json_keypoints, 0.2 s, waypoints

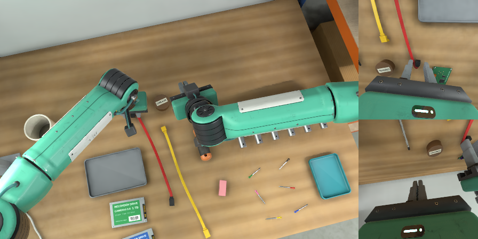R 684 -81 121, 75 0 -66, 1 100 1, 3. L 687 84 33, -1 1 -100, 27 96 0, 30. Camera 394 40 898, 25 -9 -96, -34 -94 0
{"right": {"points": [594.0, -81.3, 199.7, 684.4, -92.5, 120.8, 684.5, -69.8, 121.0]}, "left": {"points": [688.0, 83.4, 152.7, 694.1, 108.2, 32.8, 680.6, 60.0, 32.6]}}

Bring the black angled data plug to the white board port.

{"right": {"points": [594.4, -81.3, 199.7, 684.9, -94.3, 120.8, 685.0, -67.9, 121.1]}, "left": {"points": [687.7, 83.1, 141.6, 690.3, 93.8, 21.7, 684.8, 74.6, 21.5]}}
